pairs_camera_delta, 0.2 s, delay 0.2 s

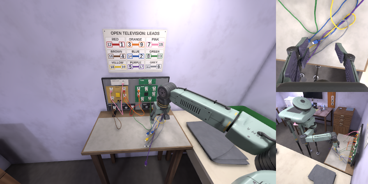R 126 179 606, -6 76 65, 98 -6 18, 60. Base. Head -3 27. Camera 562, 0 -89 -45

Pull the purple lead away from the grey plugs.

position x=-3 y=+3 z=-10 rotation rx=-5.0 ry=-0.2 rz=-1.8 | base forward=+0 left=+0 turn_left=+0.0
